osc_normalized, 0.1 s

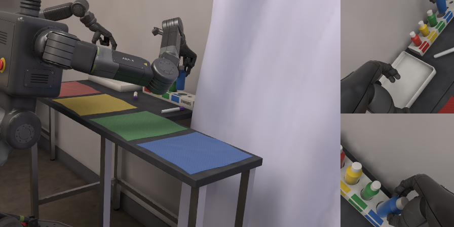R 652 -115 130, -1 0 -100, 98 19 -1, 30, tips 15 23 124, 24 67 125, 7 67 125, -10 43 56, -22 42 51. L 503 264 170, 0 -1 -100, -94 35 0, 62, tips 15 -8 124, 23 -85 126, 6 -86 125, -10 -40 66, -22 -39 59. Base. Camera -506 -1336 445, 65 71 -28, 75 -66 7

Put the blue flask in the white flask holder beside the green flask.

[0.008, 0.001, -0.022, 0.000, 0.000, 0.000, 0.70, 0.000, 0.000, 0.000, 0.000, 0.000, 0.000, 0.000, 0.000, 0.000, 0.000, 0.000, 0.000, 0.000, 0.000, 0.000, 0.000, 0.000, 0.000, 0.000, 0.000, 0.000, -0.30, 0.000, 0.000, 0.000, 0.000, 0.000, 0.000, 0.000, 0.000, 0.000, 0.000, 0.000, 0.000, 0.000, 0.000, 0.000, 0.000, 0.000, 0.000]
